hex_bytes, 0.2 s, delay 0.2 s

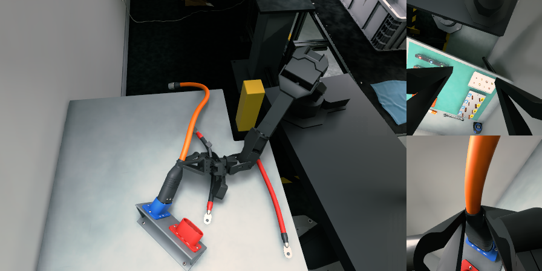R -48 708 362, -97 -19 -16, -25 72 65, 25. L 430 535 -261, 0 100 -1, 28 -1 -96, 66. Camera 835, 2 84 55, 100 -2 0

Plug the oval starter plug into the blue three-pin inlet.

7FA7CF7EC79F82D78ACC0800800800800800800000
